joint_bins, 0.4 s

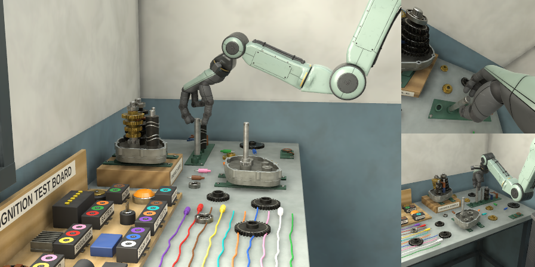R joints -15 14 99 -10 -77 15, 649 140 135, 0 0 -100, 100 -1 0, 34, tips 20 29 149, 30 83 150, 8 83 150, -13 49 79. Torso joints 788. Base. Camera -238 1652 457, 49 -85 -21, -87 -50 0

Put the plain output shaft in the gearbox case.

128 127 123 128 134 129 76 128 128 128 128 128 128 128 128 128 128 128 128 128 128 128 128
